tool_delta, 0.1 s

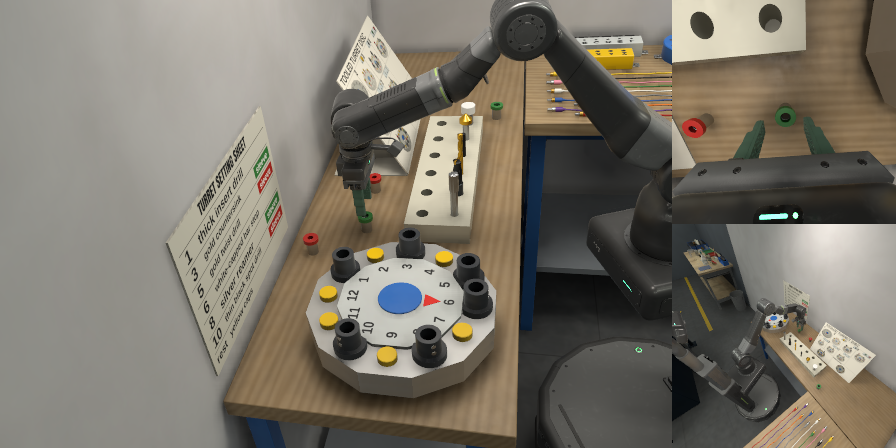R -47 817 1152, 1 100 0, -23 0 -97, 53. Base. Camera 895, -8 60 80, 99 13 0

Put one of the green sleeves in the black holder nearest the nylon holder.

R500501504500500500500 B500500500
